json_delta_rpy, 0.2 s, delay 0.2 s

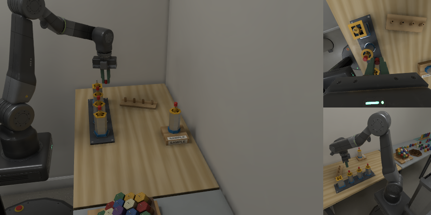R 443 251 995, 0 -1 -100, 98 -19 0, 15. Base. Camera 391 -1177 1672, 20 84 -50, 98 -21 4

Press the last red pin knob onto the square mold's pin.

{"arm": {"position": {"x": -15.0, "y": 33.4, "z": 2.7}, "grip": 0.00}}
